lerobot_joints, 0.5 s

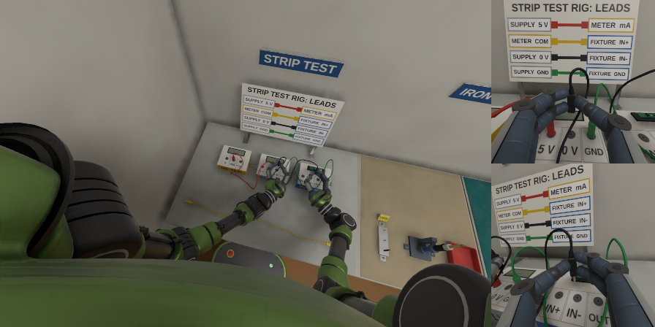R joints 19 -7 68 97 -75 -28, 536 -186 122, 97 25 -4, 25 -97 -1, 6, tips 0 -12 144, 12 10 147, -12 11 146. L joints -38 -5 67 1 23 87, 535 -23 122, 100 4 -4, 3 -100 -8, 6, tips 0 9 144, 12 -15 146, -12 -13 146. Torso joints 714. Base. Camera 94 15 950, 44 12 -89, 26 -97 0
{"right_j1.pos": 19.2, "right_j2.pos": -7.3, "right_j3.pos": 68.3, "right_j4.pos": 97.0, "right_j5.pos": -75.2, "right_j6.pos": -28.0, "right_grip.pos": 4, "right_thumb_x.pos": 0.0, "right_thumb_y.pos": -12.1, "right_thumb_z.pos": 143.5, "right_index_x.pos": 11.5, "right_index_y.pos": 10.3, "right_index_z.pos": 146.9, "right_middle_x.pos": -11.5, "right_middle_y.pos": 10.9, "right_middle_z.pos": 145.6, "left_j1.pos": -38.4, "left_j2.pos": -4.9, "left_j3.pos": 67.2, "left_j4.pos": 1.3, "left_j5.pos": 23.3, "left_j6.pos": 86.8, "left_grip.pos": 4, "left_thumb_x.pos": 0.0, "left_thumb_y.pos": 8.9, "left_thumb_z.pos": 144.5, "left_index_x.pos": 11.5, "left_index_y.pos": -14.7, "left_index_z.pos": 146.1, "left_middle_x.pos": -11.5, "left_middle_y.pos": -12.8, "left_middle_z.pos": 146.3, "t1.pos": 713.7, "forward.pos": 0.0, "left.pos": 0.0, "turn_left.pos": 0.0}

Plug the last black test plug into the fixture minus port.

{"right_j1.pos": 19.2, "right_j2.pos": -8.0, "right_j3.pos": 70.4, "right_j4.pos": 96.7, "right_j5.pos": -75.0, "right_j6.pos": -26.6, "right_grip.pos": 0, "right_thumb_x.pos": 0.0, "right_thumb_y.pos": 8.4, "right_thumb_z.pos": 133.1, "right_index_x.pos": 11.5, "right_index_y.pos": -10.7, "right_index_z.pos": 136.8, "right_middle_x.pos": -11.5, "right_middle_y.pos": -9.9, "right_middle_z.pos": 134.8, "left_j1.pos": -38.4, "left_j2.pos": -5.6, "left_j3.pos": 69.2, "left_j4.pos": 1.2, "left_j5.pos": 21.9, "left_j6.pos": 86.9, "left_grip.pos": 0, "left_thumb_x.pos": 0.0, "left_thumb_y.pos": -15.1, "left_thumb_z.pos": 130.5, "left_index_x.pos": 11.5, "left_index_y.pos": 5.6, "left_index_z.pos": 137.5, "left_middle_x.pos": -11.5, "left_middle_y.pos": 8.2, "left_middle_z.pos": 136.3, "t1.pos": 688.1, "forward.pos": 0.0, "left.pos": -0.1, "turn_left.pos": 0.0}
